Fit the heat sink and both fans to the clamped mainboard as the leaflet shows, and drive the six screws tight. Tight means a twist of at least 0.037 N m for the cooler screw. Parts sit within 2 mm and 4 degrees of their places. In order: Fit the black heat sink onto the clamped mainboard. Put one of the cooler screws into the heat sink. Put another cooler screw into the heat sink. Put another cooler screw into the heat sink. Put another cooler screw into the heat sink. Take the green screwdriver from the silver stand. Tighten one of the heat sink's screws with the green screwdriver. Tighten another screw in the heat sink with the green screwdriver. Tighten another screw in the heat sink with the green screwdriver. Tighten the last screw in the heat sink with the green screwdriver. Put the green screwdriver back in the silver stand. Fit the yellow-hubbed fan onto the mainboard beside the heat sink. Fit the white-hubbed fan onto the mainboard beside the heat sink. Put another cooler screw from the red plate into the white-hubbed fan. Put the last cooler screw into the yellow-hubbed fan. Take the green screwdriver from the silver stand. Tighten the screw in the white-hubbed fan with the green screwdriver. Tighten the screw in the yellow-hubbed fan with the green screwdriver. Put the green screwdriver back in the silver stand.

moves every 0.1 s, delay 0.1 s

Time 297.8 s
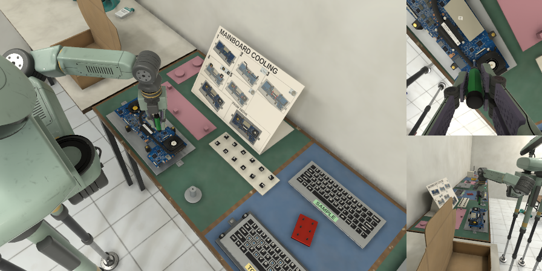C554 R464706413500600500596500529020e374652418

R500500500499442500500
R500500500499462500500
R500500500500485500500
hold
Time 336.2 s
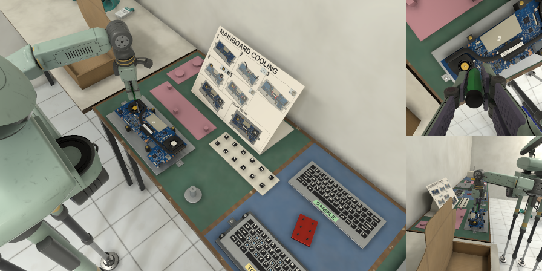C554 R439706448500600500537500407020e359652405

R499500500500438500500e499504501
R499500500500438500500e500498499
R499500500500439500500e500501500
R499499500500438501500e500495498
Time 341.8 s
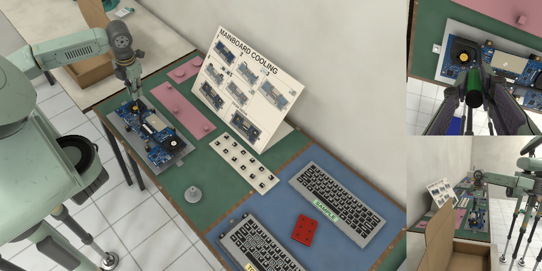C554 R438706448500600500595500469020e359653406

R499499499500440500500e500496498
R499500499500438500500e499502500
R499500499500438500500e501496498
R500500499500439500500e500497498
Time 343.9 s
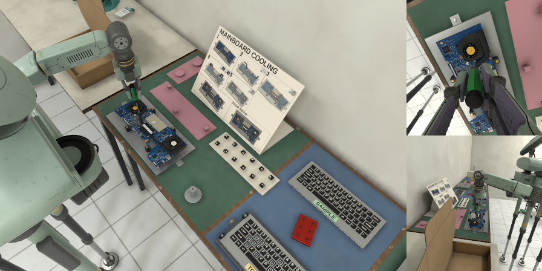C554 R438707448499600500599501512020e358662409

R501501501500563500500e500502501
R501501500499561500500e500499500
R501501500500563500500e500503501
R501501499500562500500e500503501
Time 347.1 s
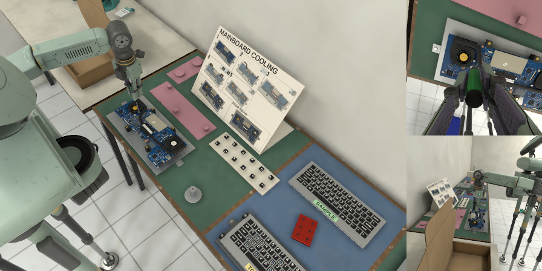C554 R438707448500600500595500468020e359653405

R499499500500439500500e499503501
R499500499500439500500e499500499
R499500499500439501500e500496498
R499500499500439501500e500498499
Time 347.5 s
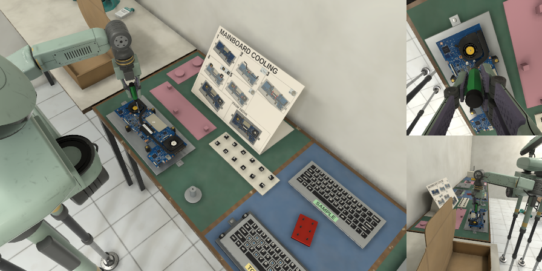C554 R438707448500600500586500552020e359652405

R500500499500439500500e500499499
R500500499500444500500
R500500499500464500500
R500499499500485500500
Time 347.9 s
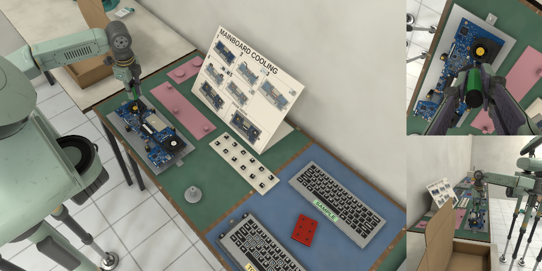C554 R438707448499600500522500598020e359649404

hold
hold
R500502500
R500504501500504500500
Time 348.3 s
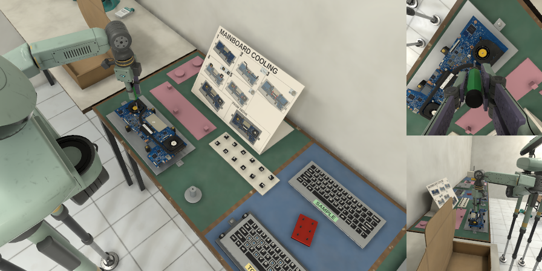C554 R438706448500600500516500599020e359649403

R500504501500524500500
R500502501500546500500
R500501501500560500500e497528512
R500501501500562500500
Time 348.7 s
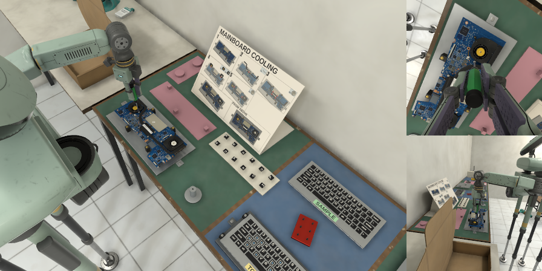C554 R438707448499600500554500584020e358655406

R501501501500563499500
R501501501500563500500e500518507
R501501501500562500500e501505503
R501501500499562500500e501500501
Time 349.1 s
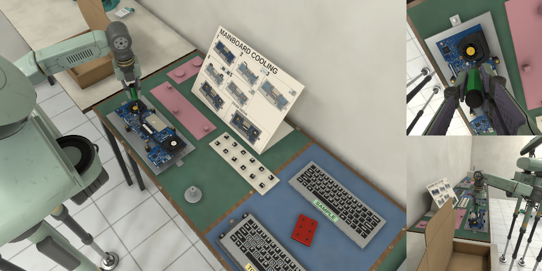C554 R438708448499600500599500512020e358662409

R501501500499563500500e500497499
R501501500500561500500
R501501500500547500500e500505502
R501501500500531500500e500496499
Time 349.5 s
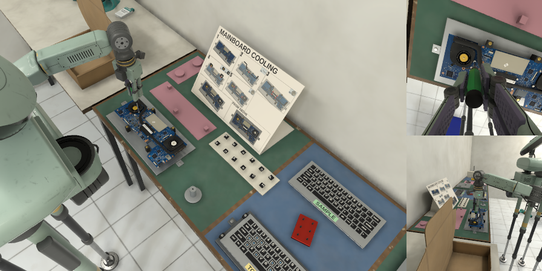C554 R438708448500600500575500433020e359663410

R501501500500522500500e500491497
R500501500500520500500
R500501500500520500500
R500501500500523500500
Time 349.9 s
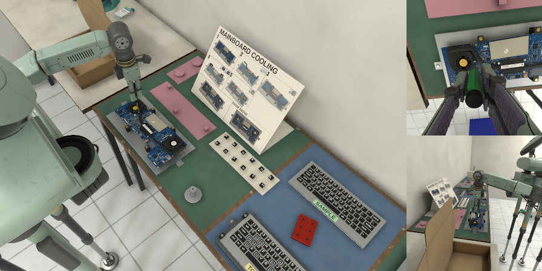C554 R439708448500600500549500413020e359662410

R501501499500537500500e501498500
R501501499500552500500e501498500
R501501499500560500500e500500500
R500501499499558500500e500500500
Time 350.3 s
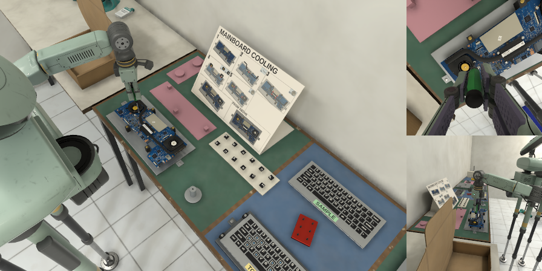C554 R439708448500600500493500400020e359662410

R500501499499545500500
R500501499500531500500
R500501499500522500500
R500501500500521500500e500500500
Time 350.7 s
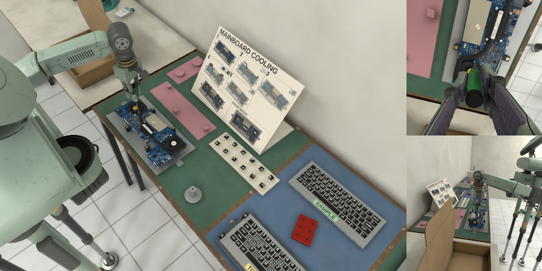C554 R439708448500600500440500420020e359664410

R500501500500521500500e500490496
R500501500500523500500
R500501499500536500500e499503500
R499501499500551500500e499499499
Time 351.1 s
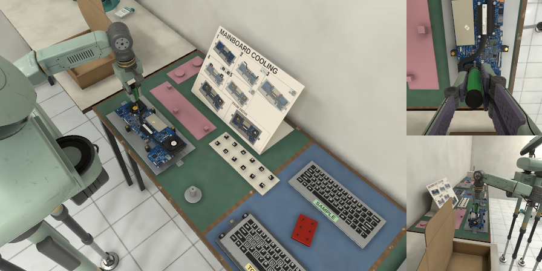C554 R439708448500600500417500444020e358662409

R499501499500560500500
R499501499500558500500e499497498
R499499500499536500500e500490496
R500496500499507500500
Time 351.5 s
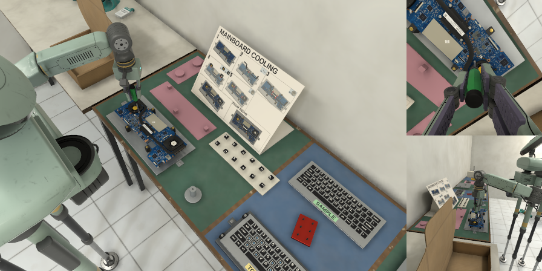C554 R439708447500600500402500518020e358661408

R501496500500475500500
R501498500501452501500e502488497
R501500501500440500500
R501500501500439500500
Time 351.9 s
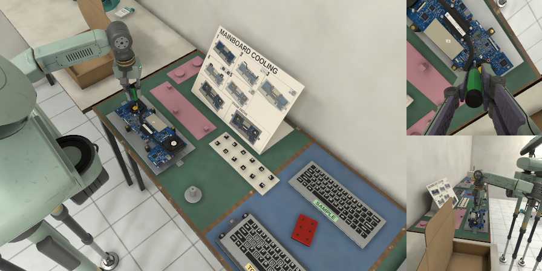C554 R439707447499600500403499477020e359656407

R500499502500440500500e502489496
R500499501500439500500e502494498
R500500502500439500500e499504501
R500500502500439500500e500498499
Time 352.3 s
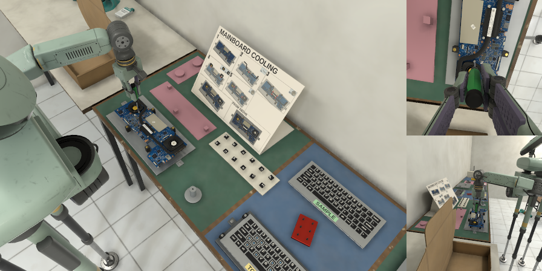C554 R439707448500600500453499412020e359652406

R500500501501438500500e500503501
R499500501501439500500e501497499
R499500501500439500500e500502501
R499500501500438500500e500496498
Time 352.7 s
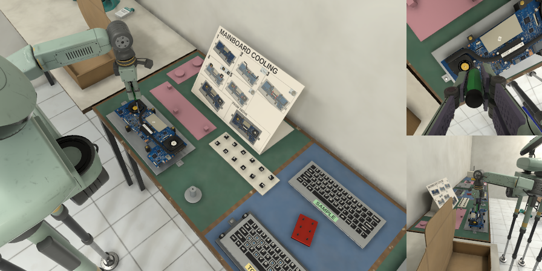C554 R439707448500600500536500407020e359652406

R499500500500438500500e499502500
R499500500500439500500e499501500
R498500500500438500500e499504501
R498500500500438500500e500499499
